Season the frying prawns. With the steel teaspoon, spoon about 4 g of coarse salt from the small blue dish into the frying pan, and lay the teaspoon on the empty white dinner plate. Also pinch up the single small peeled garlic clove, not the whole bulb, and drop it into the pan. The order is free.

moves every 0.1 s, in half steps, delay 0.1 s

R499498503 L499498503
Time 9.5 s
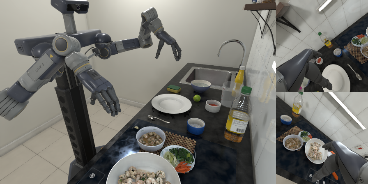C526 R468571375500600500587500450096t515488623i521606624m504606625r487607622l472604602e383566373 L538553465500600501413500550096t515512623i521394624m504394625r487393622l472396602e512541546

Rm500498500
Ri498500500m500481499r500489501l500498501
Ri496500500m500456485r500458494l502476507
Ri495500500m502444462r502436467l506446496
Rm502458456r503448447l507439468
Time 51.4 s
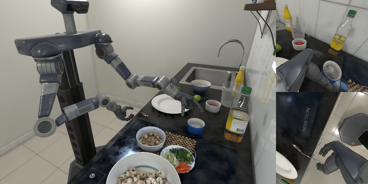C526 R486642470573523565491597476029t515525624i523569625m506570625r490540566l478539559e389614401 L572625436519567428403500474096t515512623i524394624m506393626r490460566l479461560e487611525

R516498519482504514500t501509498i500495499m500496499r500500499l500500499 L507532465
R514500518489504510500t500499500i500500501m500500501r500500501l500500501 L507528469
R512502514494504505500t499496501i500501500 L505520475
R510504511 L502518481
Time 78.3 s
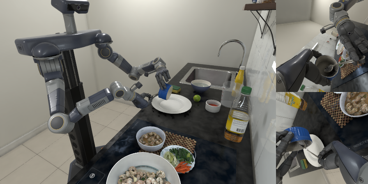C526 R515608458552513584543581461000t516541624i523552626m506550625r490543556l478542551e408609399 L535592449531565431537558572080t514502625i524404627m507410626r490457556l478458551e490607557

R496498502501500502500 L500500504483498515500t501481501i500504500m499511499
R491492505505500509500 L500500504483498515500
R484486508511500517500 L499500503482496514500
R479478511516500526500 L497500504482496514500
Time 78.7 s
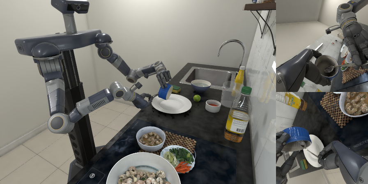C526 R514608458552513584542582461000t516541624i523552626m506550625r490543556l478542551e408609399 L535592449526560424529570565080t515502625i524405627m506410626r490457556l478458551e485612555

R477472512519500533500 L497500504482496514500
R477468512522500538500t502528486i496482491m499487492 L499500503482498514500
R480466513524500542500 L499500503484498513500
R482464509524498542500 L499500503486498512500
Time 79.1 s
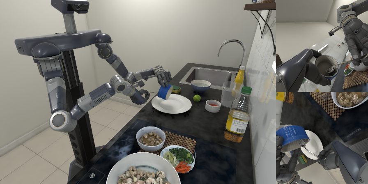C526 R510603461550513586521594474000t516541624i523552626m506550625r490543556l478542551e414603397 L535592449522552417519581555080t515502625i524405626m506410626r490457556l478458551e479617552

R486462507524498542500 L499500503489498510500e489508497
R489462506523500540500 L496498502491498509500
R493466504522500538500 L496498502494498505500t499482501
R496470502522500538500 L496498502494498505500
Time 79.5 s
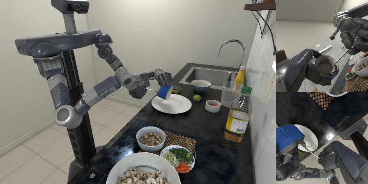C526 R507595462545512588489599491000t515541623i522552626m504550625r490543556l478542551e422596395 L536593449519546413511587549080t515502625i524405626m506410626r490457556l478458551e476619551

R500470500524500537500t502528486m500486491e533480512 L498498501496498505500
R503472496524500537500e534482514 L498498501496498502500
R506476495521500536500 L498498501496500502500
R509480495519500533500
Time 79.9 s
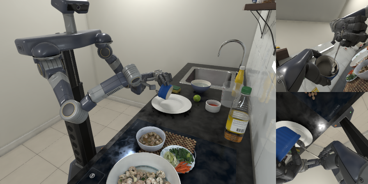C526 R507589462542510590461592508000t515541623i522551625m507551625r490543556l478542551e429591397 L536593450519544412508589546080t515502625i524405626m506410626r490457556l478458551e474620551

R509486495516500527500
R508490494514500522500
R506496495507500514500
R507500496i497484492
